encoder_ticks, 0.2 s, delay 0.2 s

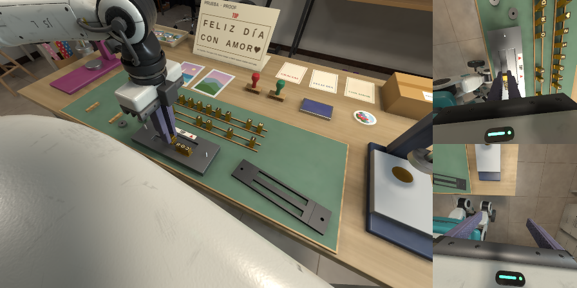R joints 169 70 -125 118 -49 115 -131, 270 -336 1039, 0 0 -100, 0 -100 0, 128. L joints 124 80 -113 137 -79 93 -26, 297 306 836, 0 1 -100, 99 12 0, 13. Torso joints 218. Base. Head 35 53. Camera 131 42 1179, 49 35 -80, 58 -82 0
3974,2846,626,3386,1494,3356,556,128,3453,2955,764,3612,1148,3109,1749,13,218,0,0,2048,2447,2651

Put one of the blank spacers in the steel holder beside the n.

3974,2846,627,3386,1494,3356,556,128,3425,2963,750,3617,1117,3081,1745,7,218,0,0,2048,2447,2650
